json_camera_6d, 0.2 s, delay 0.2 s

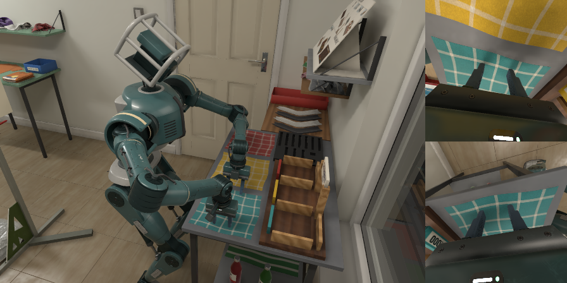R 36 308 1099, 3 77 64, -96 -15 23, 50. L 96 213 1264, -7 91 40, 96 18 -23, 49. Base. Camera 1629, 2 -85 -52
{"right": {"position": [0.036, 0.308, 1.099], "rotation": [-0.278, 0.621, -0.733, -0.960, -0.155, 0.233], "gripper": 0.050}, "left": {"position": [0.096, 0.213, 1.264], "rotation": [0.284, -0.363, 0.888, 0.956, 0.177, -0.234], "gripper": 0.049}, "base": [0.000, 0.000, 0.000]}

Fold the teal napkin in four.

{"right": {"position": [0.036, 0.312, 1.102], "rotation": [-0.294, 0.618, -0.729, -0.955, -0.164, 0.245], "gripper": 0.050}, "left": {"position": [0.095, 0.214, 1.264], "rotation": [0.284, -0.362, 0.888, 0.956, 0.176, -0.234], "gripper": 0.049}, "base": [0.000, 0.000, 0.000]}
